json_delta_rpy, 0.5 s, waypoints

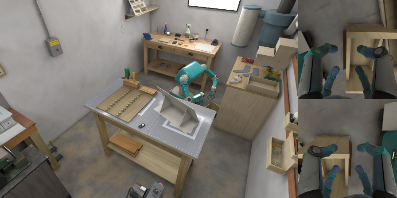R 414 -121 283, 0 0 -100, -58 81 0, 56, tips 0 -35 124, 35 0 123, 0 34 123, -35 0 123. L 459 161 282, 0 0 -100, 80 59 0, 55, tips 0 34 123, 35 0 123, 0 -34 123, -35 0 123. Base. Camera 1283 -2198 2123, -54 55 -63, 71 70 0

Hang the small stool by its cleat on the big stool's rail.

{"right": {"position": {"x": 82.7, "y": 26.6, "z": -33.4}, "rotation": {"roll": 0.3, "pitch": -0.1, "yaw": -0.5}, "thumb": {"thumb_x": 0.0, "thumb_y": -0.2, "thumb_z": 0.0}, "index": {"index_x": -0.3, "index_y": 0.0, "index_z": 0.1}, "middle": {"middle_x": 0.0, "middle_y": 0.3, "middle_z": 0.1}, "ring": {"ring_x": 0.2, "ring_y": 0.0, "ring_z": 0.1}}, "left": {"position": {"x": 83.4, "y": 25.4, "z": -33.0}, "rotation": {"roll": -0.4, "pitch": -0.1, "yaw": -0.8}, "thumb": {"thumb_x": 0.0, "thumb_y": 0.5, "thumb_z": 0.5}, "index": {"index_x": -0.2, "index_y": 0.0, "index_z": 0.1}, "middle": {"middle_x": 0.0, "middle_y": -0.3, "middle_z": 0.1}, "ring": {"ring_x": -0.5, "ring_y": 0.0, "ring_z": -0.2}}}
